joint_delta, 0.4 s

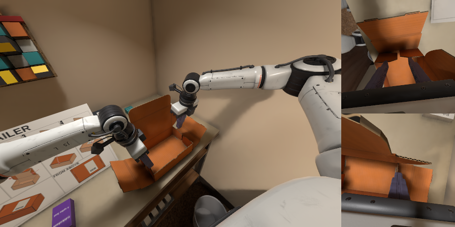R joints 107 52 -115 100 92 -67 32, 518 -269 926, 20 5 -98, 25 -97 0, 0. L joints 81 13 -87 95 -100 79 6, 428 -57 900, 5 -21 -98, 97 25 -1, 63. Torso joints 367. Base. Camera 146 -38 1349, 71 -34 -62, -44 -90 0

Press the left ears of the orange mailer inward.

R520517511361596350327564 L495499494493493495496501 B500500500
